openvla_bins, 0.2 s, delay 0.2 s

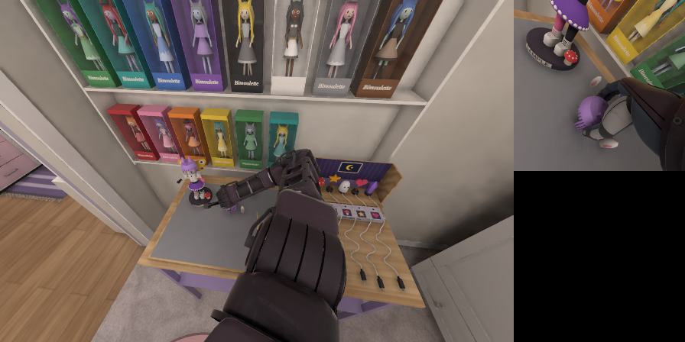R -123 148 770, 1 71 70, -13 -69 71, 52, tips 13 7 104, 20 72 106, 5 71 105, -8 33 49, -18 33 44. Base. Head -68 43. Camera 1494, -1 -71 -70

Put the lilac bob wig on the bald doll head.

130 114 109 128 95 94 117 128 128 128 128 128 128 128 128 128 128 128 128 128 128 128 128 128 128 128 128
